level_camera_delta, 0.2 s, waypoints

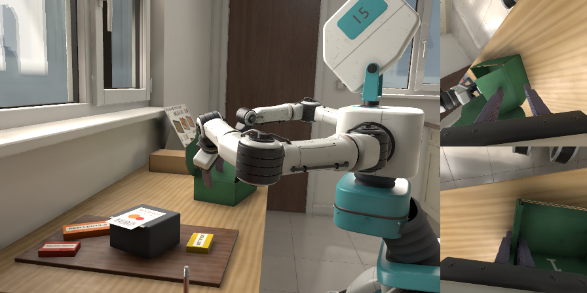R 60 367 1395, -15 99 6, -41 -1 -91, 14. L -10 288 1165, 5 71 70, -49 63 -61, 56. Base. Camera 1163, 1 16 99, 100 -3 0

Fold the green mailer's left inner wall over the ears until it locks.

R501513500500500499501 L509512519501501499501 B500500500
